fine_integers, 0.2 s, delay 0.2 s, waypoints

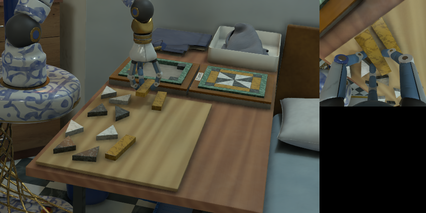R 436 102 68, 8 0 -100, 46 -89 3, 36, tips 0 -23 146, 27 16 147, -20 11 145. Base. Camera 831 -1498 723, -19 90 -40, 97 24 7
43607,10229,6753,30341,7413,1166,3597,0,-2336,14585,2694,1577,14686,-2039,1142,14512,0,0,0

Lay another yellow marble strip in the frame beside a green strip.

44817,20087,7343,30380,7353,1044,2075,0,-1895,14391,1743,900,14366,-1562,1295,14408,-5,-23,0
